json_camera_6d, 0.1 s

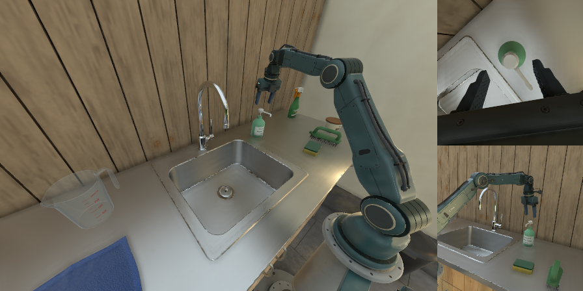R 243 -240 816, -6 67 74, 97 -14 20, 66. Camera 645, 0 -83 -56
{"arm": {"position": [0.243, -0.240, 0.816], "rotation": [-0.234, -0.728, 0.644, 0.971, -0.137, 0.198], "gripper": 0.066}}

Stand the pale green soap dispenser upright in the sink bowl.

{"arm": {"position": [0.243, -0.237, 0.820], "rotation": [-0.234, -0.728, 0.645, 0.971, -0.137, 0.198], "gripper": 0.060}}
